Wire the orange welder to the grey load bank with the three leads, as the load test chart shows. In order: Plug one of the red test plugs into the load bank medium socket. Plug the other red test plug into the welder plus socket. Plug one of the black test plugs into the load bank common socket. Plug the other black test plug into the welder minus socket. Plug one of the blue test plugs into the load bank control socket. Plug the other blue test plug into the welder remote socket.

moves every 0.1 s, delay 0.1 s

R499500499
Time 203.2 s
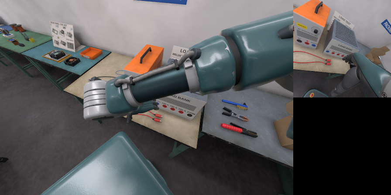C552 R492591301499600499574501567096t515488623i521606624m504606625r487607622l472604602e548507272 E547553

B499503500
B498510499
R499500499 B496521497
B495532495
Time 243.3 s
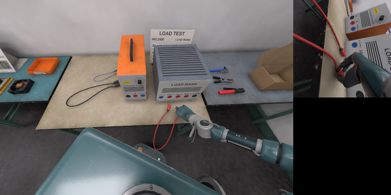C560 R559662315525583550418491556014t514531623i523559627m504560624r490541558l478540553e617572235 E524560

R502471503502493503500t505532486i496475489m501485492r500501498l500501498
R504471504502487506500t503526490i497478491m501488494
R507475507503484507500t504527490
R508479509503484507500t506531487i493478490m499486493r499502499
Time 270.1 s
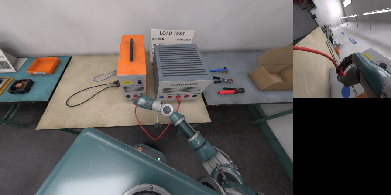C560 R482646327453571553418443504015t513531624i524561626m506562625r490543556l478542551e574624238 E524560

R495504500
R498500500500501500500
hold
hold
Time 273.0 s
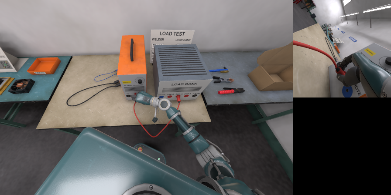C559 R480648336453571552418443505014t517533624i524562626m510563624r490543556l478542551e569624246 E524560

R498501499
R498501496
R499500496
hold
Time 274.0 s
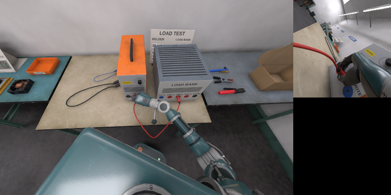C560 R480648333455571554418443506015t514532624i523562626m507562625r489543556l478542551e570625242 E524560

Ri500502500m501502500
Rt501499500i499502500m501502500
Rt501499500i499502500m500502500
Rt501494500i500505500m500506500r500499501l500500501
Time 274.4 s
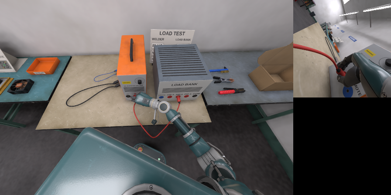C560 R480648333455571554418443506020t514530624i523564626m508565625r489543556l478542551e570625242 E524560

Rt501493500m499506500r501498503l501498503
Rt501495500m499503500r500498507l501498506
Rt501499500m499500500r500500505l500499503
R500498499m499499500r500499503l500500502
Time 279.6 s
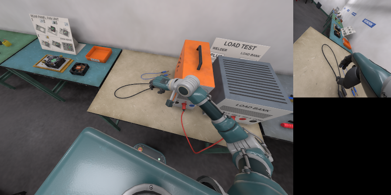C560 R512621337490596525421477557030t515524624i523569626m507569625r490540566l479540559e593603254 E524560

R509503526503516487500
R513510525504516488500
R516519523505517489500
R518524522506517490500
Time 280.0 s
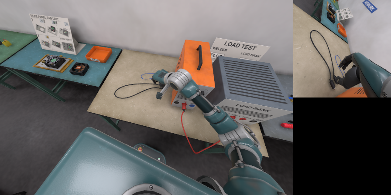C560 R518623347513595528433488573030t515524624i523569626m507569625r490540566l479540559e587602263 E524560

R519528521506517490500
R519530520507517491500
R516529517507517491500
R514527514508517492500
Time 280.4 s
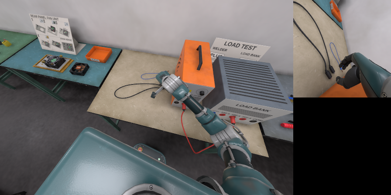C560 R527634356531590530451488587030t515524624i523569626m507569625r490540566l479540559e581607263 E524560

R513527513508516493500
R512529512507514494500
R510529510504509496500
R507526507
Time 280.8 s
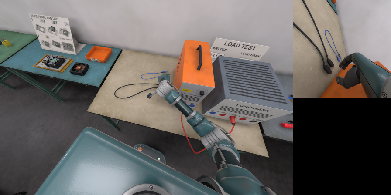C560 R533644362545584530469483594030t515524624i523569626m507569625r490540566l479540559e574613262 E524560

R504517503
R501508501
hold
hold
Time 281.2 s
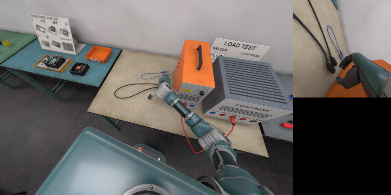C560 R535650363546584529471483594030t515524624i523569626m507569625r490540566l479540559e571615261 E524560

R498500499
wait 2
R498500500
R498502501
R497504502500499500500
R496505502
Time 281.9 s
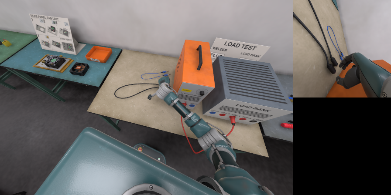C560 R534651364546584529471483594030t515524624i523569626m507569625r490540566l479540559e571615261 E524560

R496505502
R496504502501499500500
R497504502
R496504502500499500500
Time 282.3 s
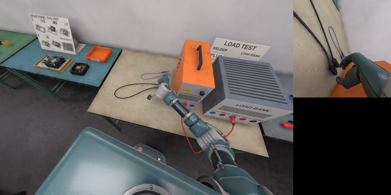C560 R533653365546584530469483594030t515524624i523569626m507569625r490540566l479540559e570615261 E524560

R496505503500499500500
R496505503
R497505502500499499500
R498505500
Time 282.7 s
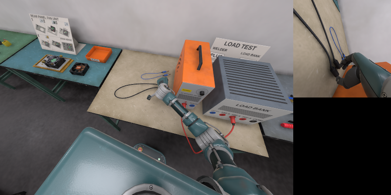C560 R532655366545584531468483593030t515524624i523569626m507569625r490540566l479540559e569616262 E524560

R499505499
R499506499
R499506499
R499506500e501499501
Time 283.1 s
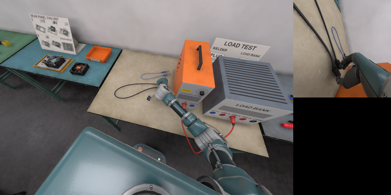C560 R532657366546583531468483593030t515524624i523569626m507569625r490540566l479540559e568616262 E524560

R499506500
R499506500
R499506499
R499506499
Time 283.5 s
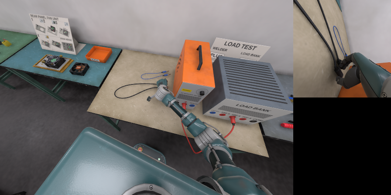C560 R532660366546583531468483593030t515524624i523569626m507569625r490540566l479540559e568616262 E524560

R499506499
R499506499i501500499
R499506499
R500508500
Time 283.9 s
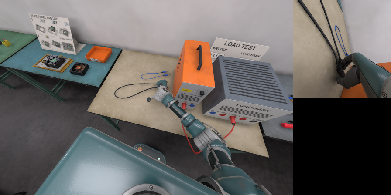C560 R532662366546583531467483593030t514524624i523570626m507569625r490540566l479540559e567616262 E524560

R500499500
hold
Rt504499501
Rt501499500
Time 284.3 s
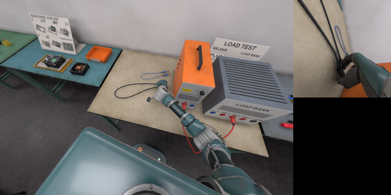C560 R532662366546583531468483593030t514525624i524570625m507569625r490540566l479540559e567616262 E524560

hold
Rt501499500
Rt501501500m500498500
R500501499t500504500i500497500m500496500
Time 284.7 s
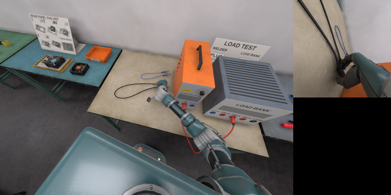C560 R532662366546583531468483593030t515525624i524570625m507569625r490540566l479540559e567616262 E524560

Rm500496500
R499502499t500504500i499496500m500499500
R499502500t500503500i499502500m500501500
R499502499t501503500
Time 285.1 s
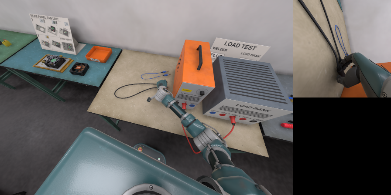C560 R532662366546583531467483593024t514529624i524568625m507567625r490540566l479540559e567617261 E524560

Rt501503500
Rt502503500
Rt502503500i500501500
Rt502503500
Rt502503500
Rt501503500i500501500
R499501500t501503500
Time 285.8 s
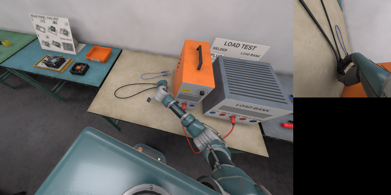C560 R532662366546583531468483593022t514533624i523571625m507568625r490540566l479540559e567617262 E524560

Rt501503500
Rt502503500
Rt502501500i500501500
Rt502508498i500496500m500495499r500500499
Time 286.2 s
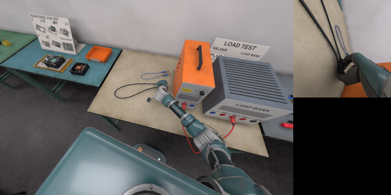C560 R532662366546583531468483593021t513535624i523572625m507568625r490540566l479540559e567617262 E524560

Rt503518493i499491498m499490497r500500497l500500498
Rt505526488i499487497m499486495
Rr500500497l501500497
Rt503518493i499492498m500488496r500500497
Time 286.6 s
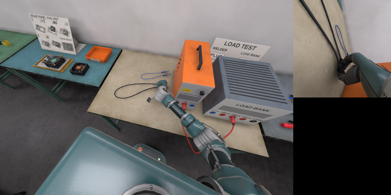C560 R532662366546583531468483593016t514538623i523569625m506568625r490540564l479540558e567617261 E524560

Rt502515494i499493498m500489496l501501498
R499494499r500500497l500500498
R499482499l500500498
R498468497t502516494r500501497l500500498
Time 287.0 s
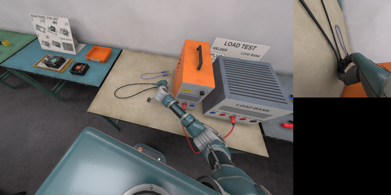C560 R532662366546583531468483593016t514537623i523569625m507567625r490540561l479540555e567617261 E524560

R496458492
R493454485499499501500r500501498l500501498e513492503
R489455478497497501500t502518493r500501498e514491503
R488462474493494501500t502521492i499491498m499488495
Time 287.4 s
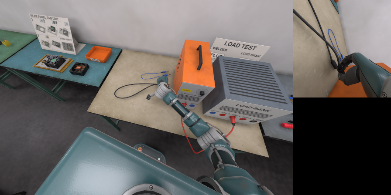C560 R531647363545584531467483593016t514537623i523569625m507567625r490541558l479540553e571614262 E524560

R488473473489491502500t503523491i499490498m499486495r499501499l500501499
R490482473487488503500t503524490i499489498r499501499
R491487472486486504500i499489497r499502499
R493488470486486504500
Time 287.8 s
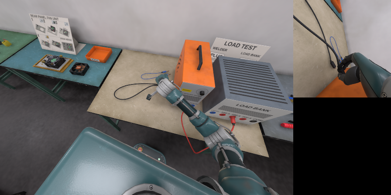C560 R526635351538589525454495589015t514538623i523569625m506567625r490542556l478542551e579610262 E524560

R495488467486486504500
R499489464486485504500
R504489461487484504500
R510489458488484505500
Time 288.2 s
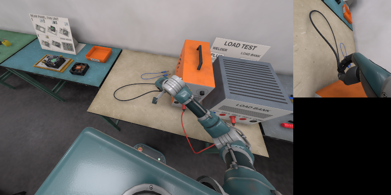C560 R525631339530594516439506579015t514538623i523569625m506567625r489543556l478542551e584607260 E524560

R516490454489484505500
R523491453490485504500
R529492454492486503500t501524489
R535493458493487503500
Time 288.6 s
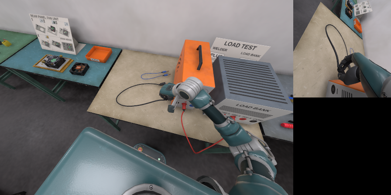C560 R531627321522597508423512563015t515538624i523569625m506567625r489543556l478542551e596602250 E524560

R540495463495488503500
R545497467496489502500
R548499471498490502500
R550499475499491501500
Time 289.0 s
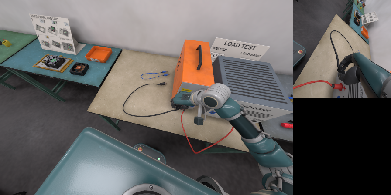C560 R546625306518598505413513548015t514538623i523569625m506567625r489543556l478542551e608594232 E524560

R551500478500492500500
R551500480500493500500
R551501482501494500500
R552502483501494499500t501523490m500486494
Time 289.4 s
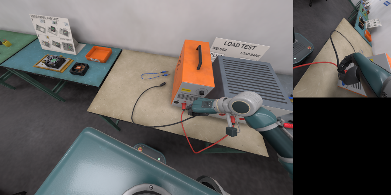C560 R567625297516598507408512538015t514538623i523569625m506567625r489543556l478542551e615582214 E524560

R553502484502494499500
R553501485503494499500
R553502486504494498500
R553502488504494497500
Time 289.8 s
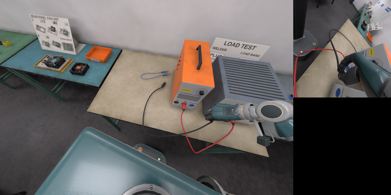C560 R588626291516598512406512531015t514538623i523569625m507567625r489543556l478542551e617570201 E524560

R553503489504495497500
R554503490505495497500
R554504491506496496500
R553503492506496496500
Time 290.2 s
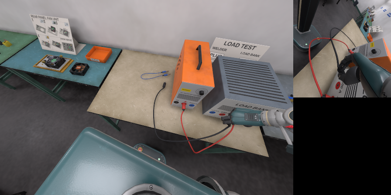C560 R610628287518596519404513525015t514538623i523568625m507567625r489543556l478542551e617564195 E524560

R553504492507496495500
R553506492508496495500
R553507492509496493500
R549509492510496492500e500500501
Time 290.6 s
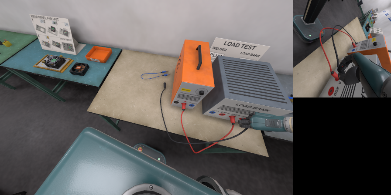C560 R633630284523593530404517521015t514538623i523568625m507567625r489543556l478542551e616563194 E524560

R543511492512497491500e499500498
R536512493512498491500e499503498
R527514493508498493500
R519511496505499495500
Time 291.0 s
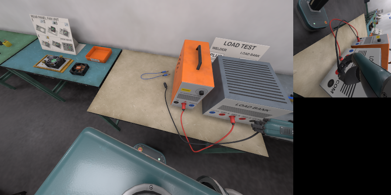C560 R651634282531584545405524521015t514538623i524568625m507567625r489543556l478542551e616563194 E524560

R509506498
R502502499
R499499499
hold
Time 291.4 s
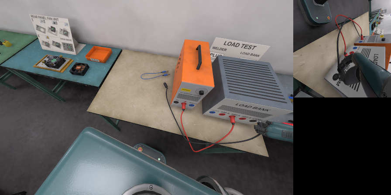C560 R657638281534581549406527521015t514538623i524568625m507567625r489543556l478542551e616565195 E524560

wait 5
R497499500t500522490m499485494
hold
R498499499
hold
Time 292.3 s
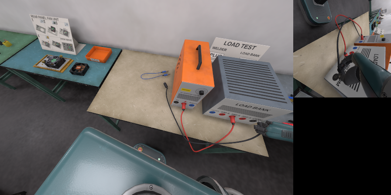C560 R657638281534581549406527521015t514537623i523568625m507567625r489543556l478542551e616565195 E524560

hold
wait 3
R501506500501499500500
R503514501502499500500
R504520501502500500500
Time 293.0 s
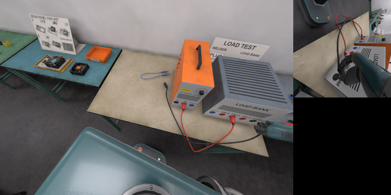C560 R657638281534580549406527521015t513537623i523568625m507567625r489543556l478542551e616566195 E524560

R505519501502500499500
R504519501
R503517501502500499500
R502511500
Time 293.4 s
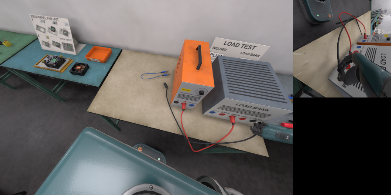C560 R660647282534579551406526521015t513537623i523568625m507567625r489543556l478542551e615574199 E524560

R501504499
hold
R498499500
hold
hold
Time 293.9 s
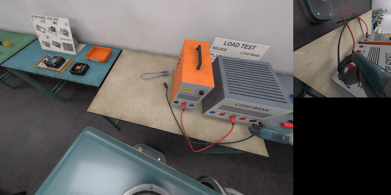C560 R661650282534578552406527522015t513537623i523568625m507567625r489543556l478542551e615575199 E524560

R498499500500499500500
R498499501501499500500
R499500503
R500500504t500520492i499491498m499486494
R500499505t501522491i499490498m499485494
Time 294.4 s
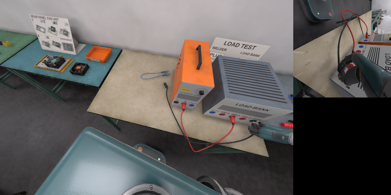C560 R660650283534578553406526522015t513537623i523568625m507567625r489543556l478542551e615576200 E524560

R500499505i499490497
R500498505
Rm499485493
hold
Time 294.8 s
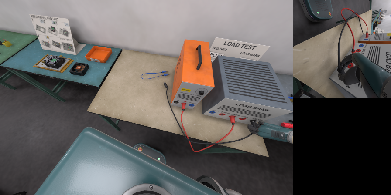C560 R661650285534578553406526521015t514537623i524568625m507567625r489543556l478542551e615577202 E524560

R499499501
hold
hold
R500498504t501527488i498488497m498483493
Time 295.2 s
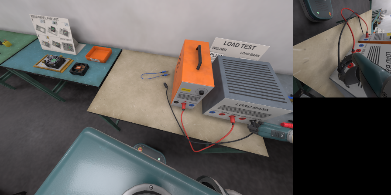C560 R661650285534578553406526521015t514537623i524568624m507567625r489543556l478542551e615577203 E524560

R501498507t503533483i498484495m498480491
R502497510t503534482m499479490
R503497511i498483494
R503496514501500499500
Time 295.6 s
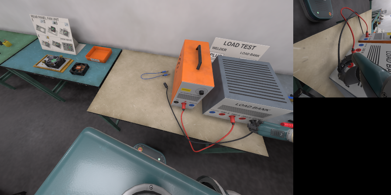C560 R662650287533578553406526521014t514538623i524568625m507567625r489543556l478542551e615578205 E524560

R504497515
R504497513
R503498510t505536480i497483495m496480492
R503498509
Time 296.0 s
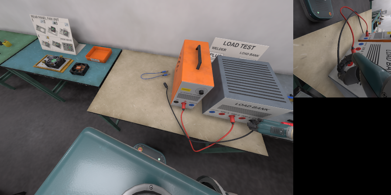C560 R663650289533578552406527520014t516539623i525568624m510568624r489543556l478542551e615580209 E524560

R503498508
R500499505
R497500500
R496501498
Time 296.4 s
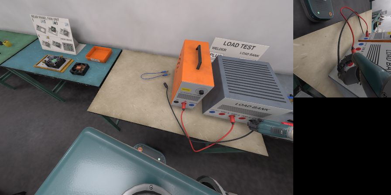C560 R663650289533578553406527520014t516539623i525569625m507568625r489543556l478542551e615580208 E524560

R496500497
R496500497
hold
hold
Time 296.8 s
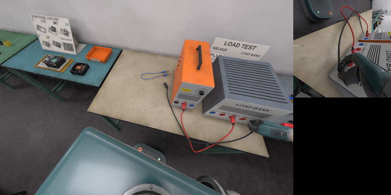C560 R662650287534578553406527521014t515538623i524568625m506567625r489543556l478542551e614578204 E524560

Rt504528486i498487496m499485494
Rt501510496i499495499m500495498
Rt500499500i500501500m500501500
hold
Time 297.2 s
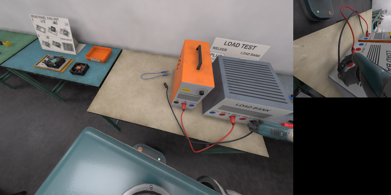C560 R662650287534577553406527521016t515537623i524569625m506567625r489543556l478542551e614578204 E524560

R498499498t501499500i500502500m500502500
Rt501499500i500502500m500502500
Rt501497500i500504500m500504500
Ri500503500m500503500
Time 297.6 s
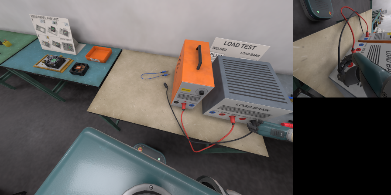C560 R661650287534578553406527521020t515535624i524571625m506570625r489543556l478542551e615578204 E524560

Rt500496500i500501500m500501500r500499502l500499501
Rt500493500i500499500m500498500r500498504l501498503
R498497499t500493500i500497500m500497500r501497505l501497504
R497488496499500500500i500497500r500499506l501499505
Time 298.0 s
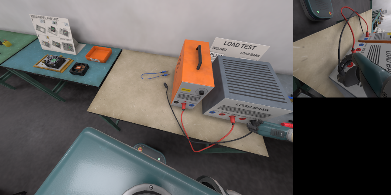C560 R662650287534578553406527521027t515530624i524573625m506572625r490542558l478541552e615578204 E524560

R497477492498500501500i500497500r500500504e503484492
R501469483494501502500t500499500r500500504l500499502e505478492
R507468474490502504500r500500502l500500502e505479496
R514470466488502505500r500500502
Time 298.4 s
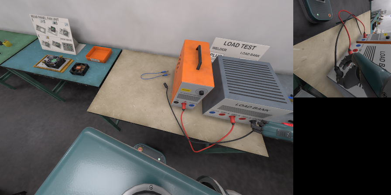C560 R661643283533580550406526521029t515525624i524570625m506569625r490541564l479539557e616573200 E524560

R517473462489502506500
R515474462492502508500l500500501
R511474463496502510500
R512479460501502510500
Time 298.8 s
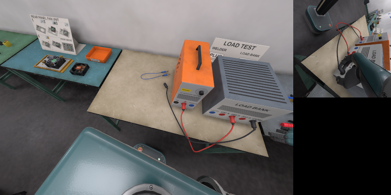C560 R668633269527589537404521520029t515525624i524569625m506569625r490541565l478539559e617567199 E524560

R514486455504501507500
R514488456504500504500
R511486463
R505489479
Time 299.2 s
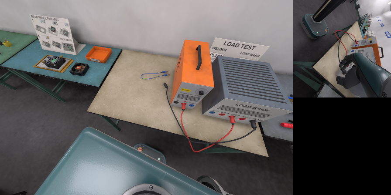C560 R673626252518590540403510521029t515525624i524569625m506569625r490541566l478539559e617564198 E524560

R500495492
hold
hold
hold
